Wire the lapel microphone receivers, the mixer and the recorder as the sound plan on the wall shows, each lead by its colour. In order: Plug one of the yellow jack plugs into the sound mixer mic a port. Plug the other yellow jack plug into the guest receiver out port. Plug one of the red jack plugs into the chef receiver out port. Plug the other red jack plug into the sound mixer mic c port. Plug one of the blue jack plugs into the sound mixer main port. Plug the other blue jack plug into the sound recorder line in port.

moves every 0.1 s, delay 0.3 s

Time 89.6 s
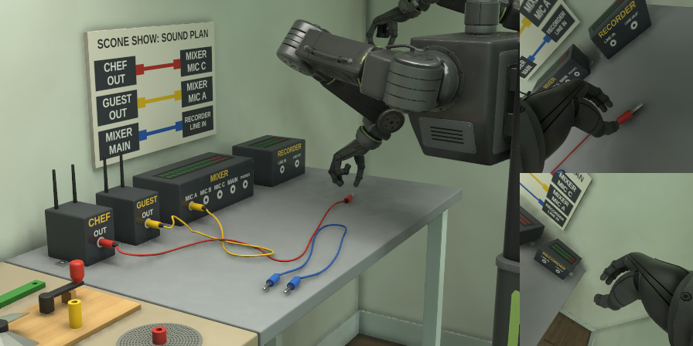C514 R581542762485598509417483553026t513521604i520558605m506559605r492533555l482533550e678527736 L555618702502600502592499461025t513480605i520442606m505442605r492466555l482467550e525533655

hold
hold
hold
L499499498
hold
L499500498
L499500498
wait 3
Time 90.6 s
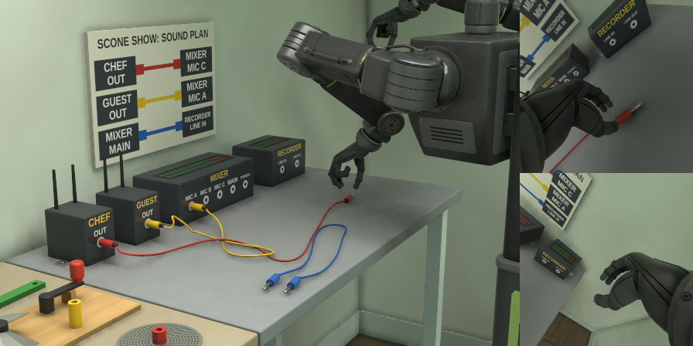C514 R581542762485598509417483553026t513521604i520558605m506559605r492533555l482533550e678527736 L555619702502600503592500461025t513480605i520442606m505442605r492466555l482467550e525533655

L500503501
L500507502
L501513503
L501517503
L501518502e503520504
L500517501501500501500e501518502
L500513499e500517501
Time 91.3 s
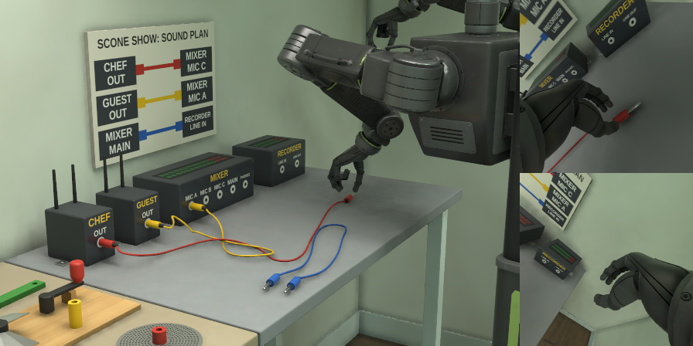C514 R581542762485598509417483553026t513521604i520558605m506559605r492533555l482533550e678527736 L555622703502600503592499461025t513480605i520442606m505442605r492466555l482467550e525535655

L500509498e499512500
L500505498e500506500
hold
hold
hold
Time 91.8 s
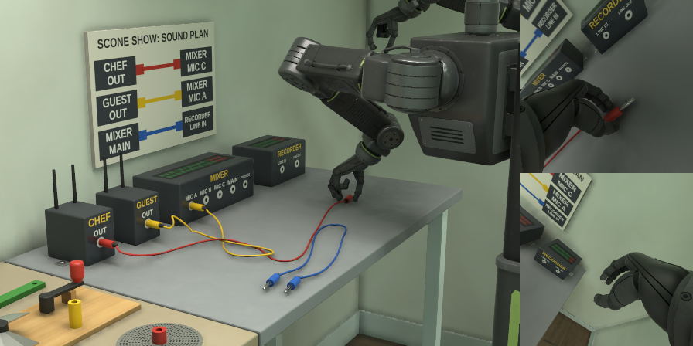C514 R581541762485598509417483553026t513521604i520558605m506559605r492533555l482533550e678527736 L555628704501600503592500461025t513480605i520442606m505442605r492466555l482467550e526541656

hold
Lt500497500i500504500m500503500
Lt500495500i500506500m500505500
Li500506500
Lt499495500i500507500m500505500
Lt499495500i500507500m500505500
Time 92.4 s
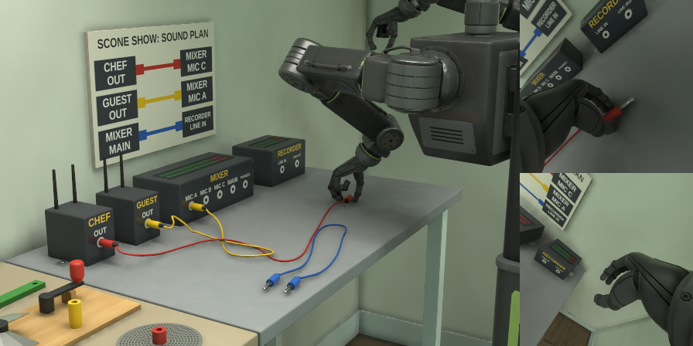C514 R581542762485598509417483553026t513521604i520558605m506559605r492533555l482533550e678527736 L555628704501600503592500461023t513479605i520443606m505443605r492466555l482467550e526542656

Li500507499m500505500
Lt500500499i500502499m500503500
Lt501493498i499504498m500502499
Lt502486496i498506498m500504498r500500498l500500498
Lt502482494i498508497m500505497
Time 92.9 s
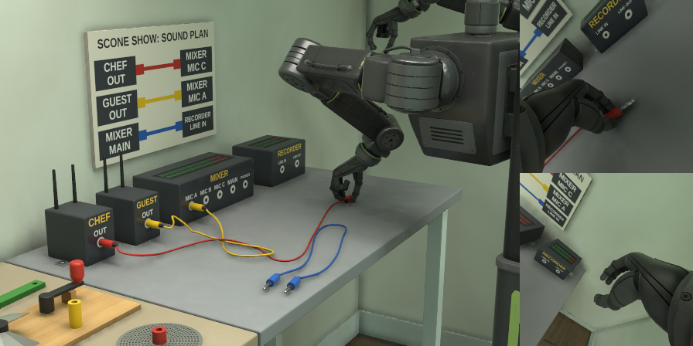C514 R581542762485598509417483553026t513521604i520558605m506559605r492533555l482533550e678527736 L555628704501600503592501461012t512475605i521451606m505450606r492466555l482467550e526542656

L500498499m499506497r500500497l501500498
L500491499t502484495i499510497m499507497l501500498
L498482498500498499500r500500498e497484497
L488471492499490496500r500500498l500500498e491474491
L475463486498481492500e484465483
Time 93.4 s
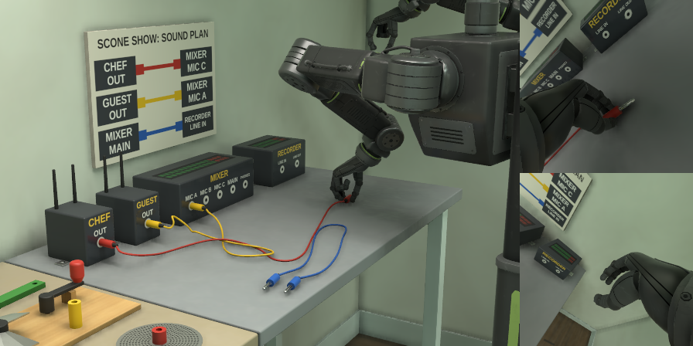C514 R581542762485598509417483553026t513521604i520558605m506559605r492533555l482533550e678527736 L555628704501600503592500461010t512473604i520451606m505450605r492467553l482467548e526542656

L462464479498471489500r500500498l500500498e478460475
L452469474498465486500e477457469
L445478471499462485500e471468462
L442485469501461484500r499499498l500499499e466480455
L440491467502461484500e465489452
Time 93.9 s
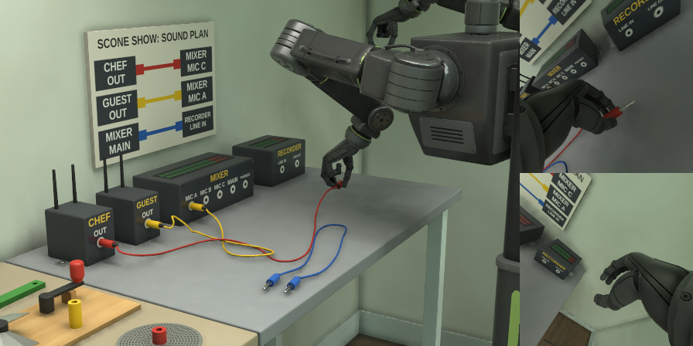C514 R581541762485598509417482553026t513521604i520558605m506559605r492533555l482533550e678527736 L547617700509600503598492480010t512474605i521452606m505450605r492467550l482467545e521532652

L440496466504460485500e465496448
L440499465506461486500e467502446
L441503465507461486500r500499499l500499499e469508444
L442507466508461487500e473512445
L446511467509462488500
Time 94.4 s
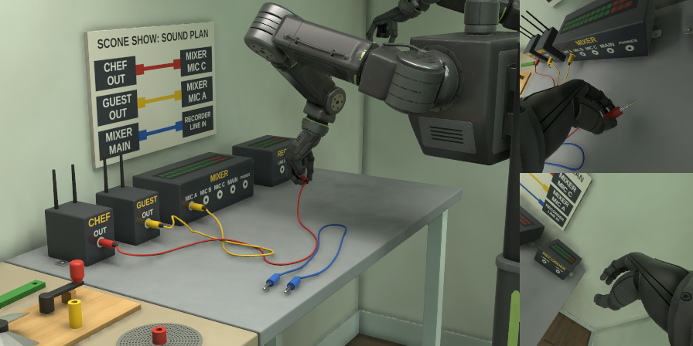C514 R581542762485598509417483553026t513521604i520558605m506559605r492533555l482533550e678527736 L525612689526596514591471531010t512474605i521452606m505450605r491466548l482466544e508523635

L453513471509466491500
L461514475508471493500
L472512482506479496500e490520469
L481509487504485497500
hold
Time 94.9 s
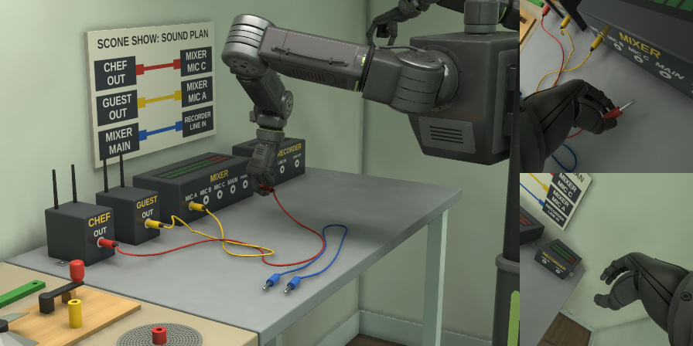C514 R581542762485598509417483553026t513521604i520558605m506559605r492534555l482533550e678527736 L503615678528588539559452565010t512474605i521452606m505450605r492465547l482465543e497527614

L495502496
L498500498501499500500
hold
hold
hold
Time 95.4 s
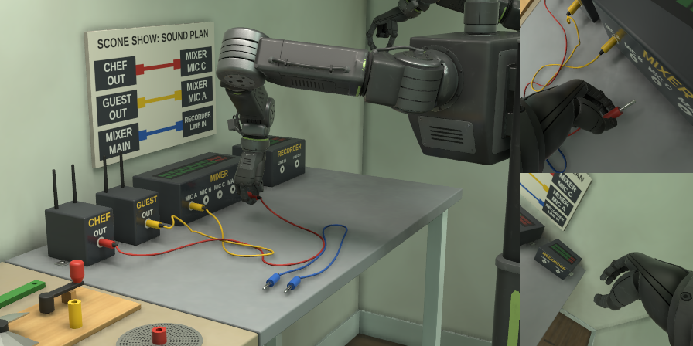C514 R581542762485598509417483553026t513521604i520558605m506559605r492533555l482533550e678527736 L497618674524585547546447572010t512474605i521452606m505450605r492465547l482465543e495533605

hold
hold
L502500499
Lt504484495i497509496r500499500
hold
L501499499
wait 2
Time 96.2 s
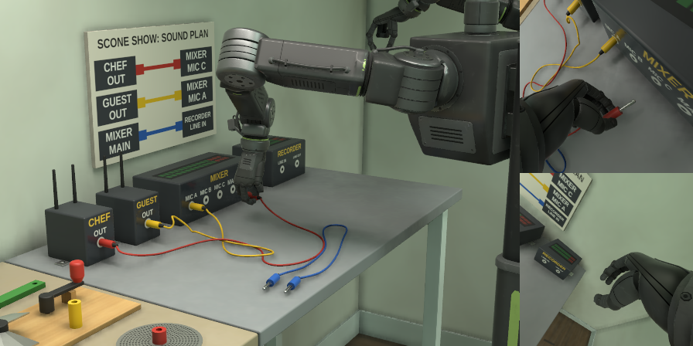C514 R581542762485598509417483553026t513521604i520558605m506559605r492533555l482533550e678527736 L497618674524585547546447571010t513474605i520452606m505451605r492465547l482465543e495533605

L497501501
L493503503
L486505507t502483495m500505498
L481506510
L479505511
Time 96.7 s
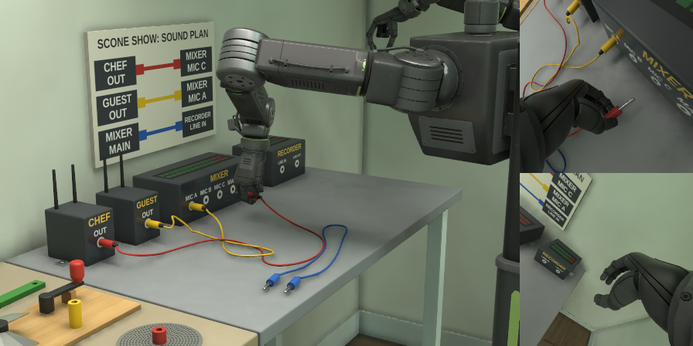C514 R581541762485598509417483553026t513521604i520558605m506559605r492533555l482533550e678527736 L496618675524585547546447571010t514474605i520452606m505451605r492464547l482465543e495533605

L481503510
L485501508
L489500505
L493499503
L495499502t501484494m500506497
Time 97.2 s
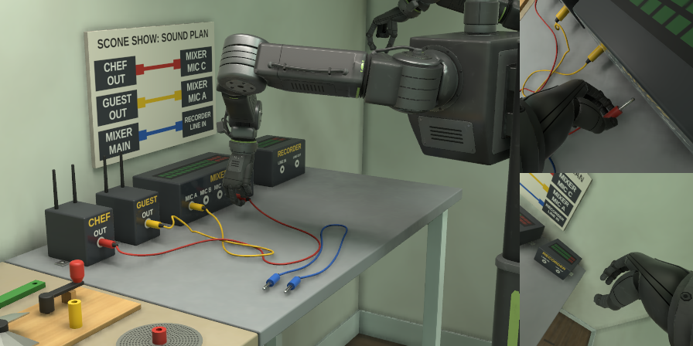C514 R581542762485598509417483553026t513521604i520558605m506559605r492533555l482533550e678527736 L489620679524585547546447572010t513473605i520451606m505451605r492464547l482465543e495536608

L496499502
L496499501
L497499501
hold
hold
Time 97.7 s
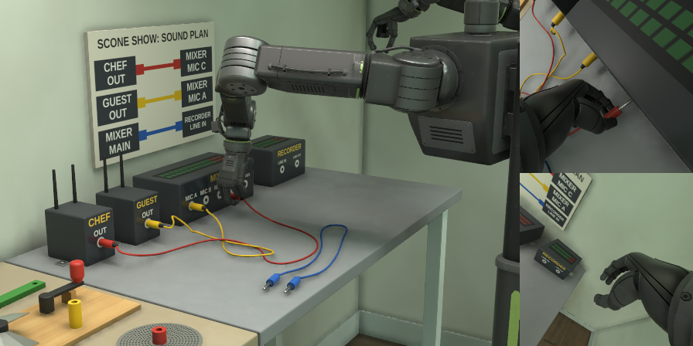C514 R581542762485598509417483553026t513521604i520558605m506559605r492533555l482533550e678527736 L487621681524585547546447572010t513473605i520451606m506451605r492464547l482465543e495537610

hold
L500499500t502480493i498512496m499508497
L499498502t504468484i497518492m499513492
L497498504t505461477i495523489m498518490
L494498506
L492499506t505461477
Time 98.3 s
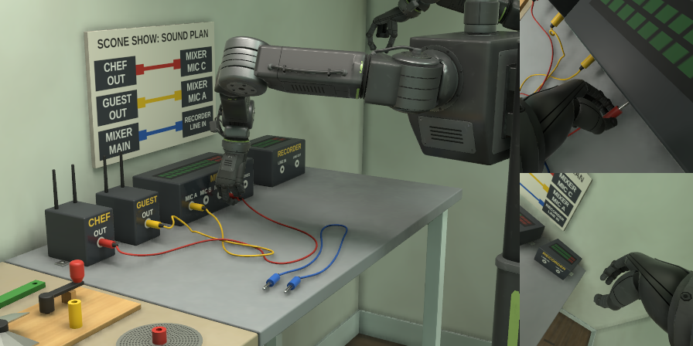C514 R581542762485598509417483553026t513521604i520558605m506559605r492533555l482533550e678527736 L486620681524585547546447572010t513473604i520451606m506451605r492464547l482465543e495537610

L490498506t505462477i496524488m497518489
L489498507
L489499508
L489498508
L488498508
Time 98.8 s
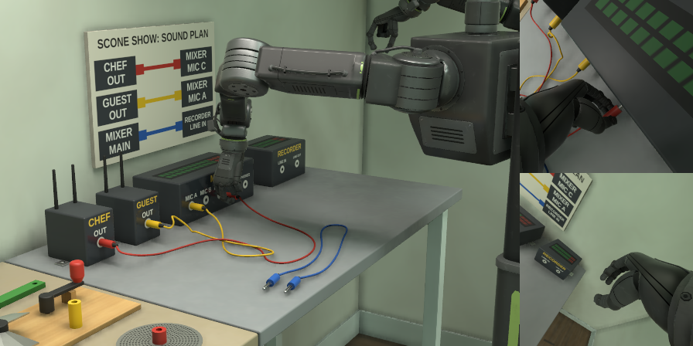C514 R581541762485598510417482553026t513521604i520558605m506559605r492533555l482533550e678527736 L484620683524585547545447572008t514471604i520451606m507451605r492464547l482465543e496538612

L488498508
L491499506
hold
hold
L498498502
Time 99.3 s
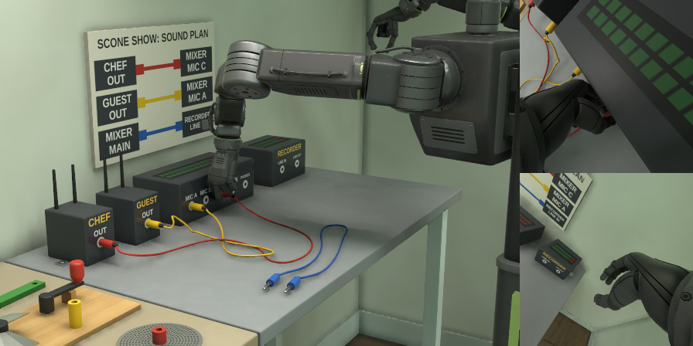C514 R581541762485598509417482553026t513521604i520558605m506559605r492533555l482533550e678526736 L481620685524585547545447572008t511471604i520450606m505450605r492464547l482465543e496539615

L500499500
L502499499
L504499497
hold
L503499498501500500500
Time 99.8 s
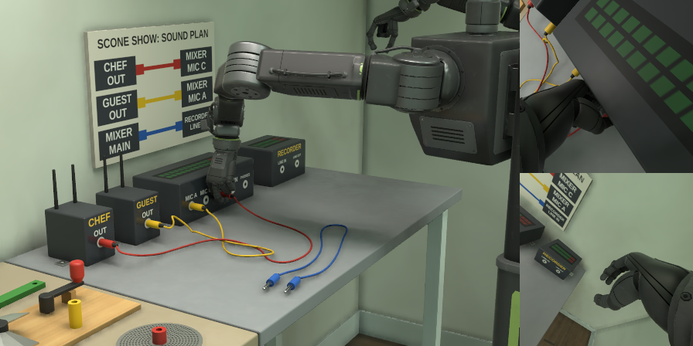C514 R581541762485598509417482553026t513521604i520558605m506559605r492533555l482533550e678526736 L480620685524585547545447572008t511471604i520450606m505450605r492464547l482465543e496540615

hold
hold
hold
L502499499t503470485i496518492m499515492
L501499499t501489497i499506498m500505498
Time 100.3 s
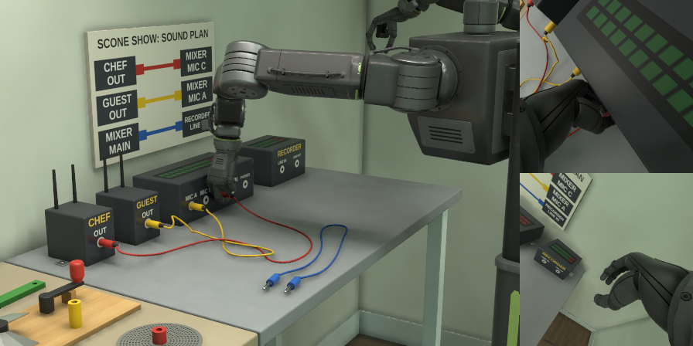C514 R581542762485598509417483553026t513521604i520558605m506559605r492533555l482533550e678527736 L481620685524585548545447571008t513471604i520451606m505450605r492464547l482465543e496539613

Lt500501500i501500500m499500500
Lt500501500i501499500m498499500
Lt500502500i500498500m499498500
L501498498i500498499m500498499
L502493493t500505499i500494499m500495499r500501501l500501501e500492497
